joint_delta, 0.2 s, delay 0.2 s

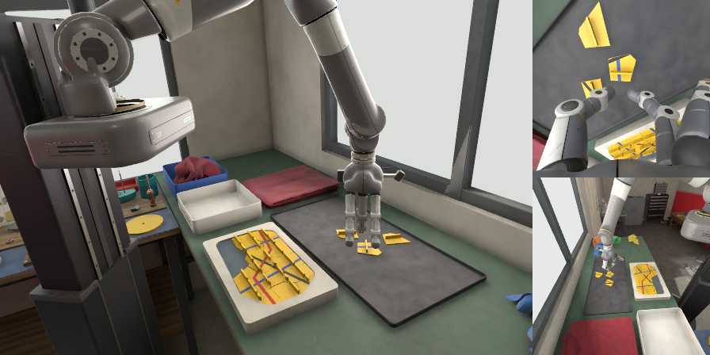R joints -33 64 -6 93 6 28 105, 547 267 92, -1 0 -100, -6 -100 0, 20, tips 0 -23 176, 30 123 159, 0 20 178, -30 124 157. Torso joints 991. Base. Camera 470 -570 560, -20 91 -36, 98 18 -8

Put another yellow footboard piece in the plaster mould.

R518603516258398652368500t500500499i500502498m500499500r500499501 B500500500
